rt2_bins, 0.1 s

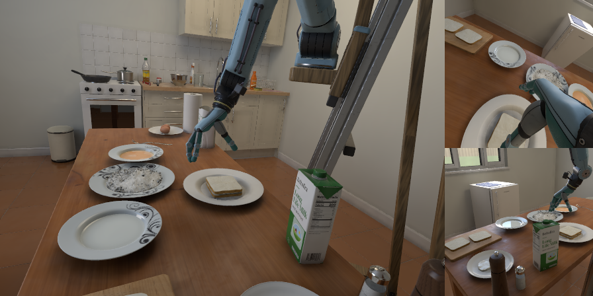R 401 332 149, -30 6 -95, 71 68 -18, 96, tips 14 -24 118, 22 108 123, 4 113 124, -14 113 120, -29 106 101. Camera 110 975 401, 36 -88 -31, -91 -40 8

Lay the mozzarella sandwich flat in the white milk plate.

0 124 119 125 129 119 131 0 128 128 128 128 128 128 128 128 128 128 128 128 128 128 128
